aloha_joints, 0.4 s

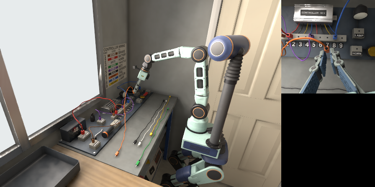R joints 8 4 -3 104 8 50 -32, 534 -68 187, 38 3 -92, 27 -96 8, 12. Torso joints 231. Base. Camera 47 1017 678, 35 -85 -40, -92 -39 3
[0.134, 0.077, -0.056, 1.810, 0.133, 0.881, -0.550, 0.09, 0.231, 0.000, 0.000, 0.000]

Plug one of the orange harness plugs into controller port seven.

[0.126, 0.135, -0.041, 2.029, 0.291, 0.411, -0.435, 0.00, 0.231, 0.000, 0.000, 0.000]
